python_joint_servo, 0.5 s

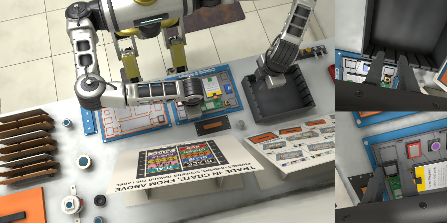R joints 102 4 -99 89 -78 82 -6, 395 61 27, 0 1 -100, -100 0 0, 25. L joints 126 70 -114 113 -76 95 -50, 381 325 96, 0 0 -100, 100 -1 0, 24. Torso joints 230. Base. Camera 668 -67 989, -29 5 -96, 25 97 -2
right.servo_j([1.775, 0.065, -1.723, 1.551, -1.363, 1.434, -0.110])
right.gripper.move(0.025)
left.servo_j([2.198, 1.227, -1.989, 1.966, -1.318, 1.654, -0.871])
left.gripper.move(0.024)
torso.move(0.230)
base.move(0.000, 0.000, 0.000)

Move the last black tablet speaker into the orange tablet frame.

right.servo_j([1.805, 0.128, -1.701, 1.607, -1.342, 1.460, -0.116])
right.gripper.move(0.019)
